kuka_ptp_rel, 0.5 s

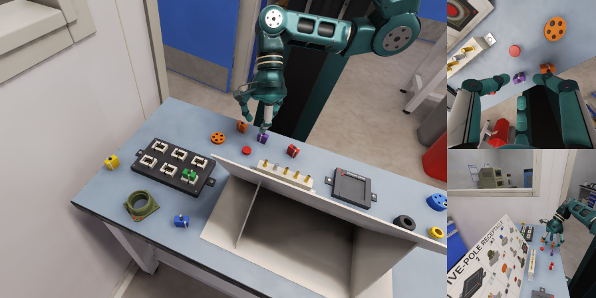R joints 72 -33 126 42 -101 87, 178 -56 93, 1 5 -100, -89 -46 -4, 47, tips 0 -32 152, 27 16 152, -27 16 153. Torso joints 811. Base. Camera 678 10 547, -60 -20 -77, -40 91 7

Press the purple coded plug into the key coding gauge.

PTP_REL {A1 0.59, A2 -2.81, A3 -3.53, A4 -1.80, A5 5.69, A6 -6.77}
GRIP(46.9)
